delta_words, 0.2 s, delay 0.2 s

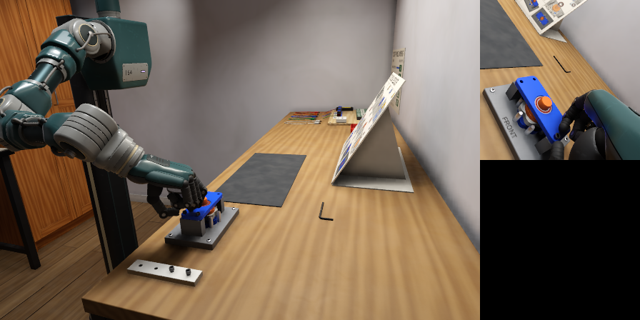R -119 264 522, 16 99 4, 97 -17 20, 5, tips 18 32 107, 18 61 108, 6 43 74, -10 41 65, -22 39 59. Base. Camera 318, -2 30 96, 100 6 0

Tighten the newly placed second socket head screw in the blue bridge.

R right 4 down 1 away 3 ccw 31 tipright 1 close 1t500500500i500500500m500500500r500499500l500500500 B500500500
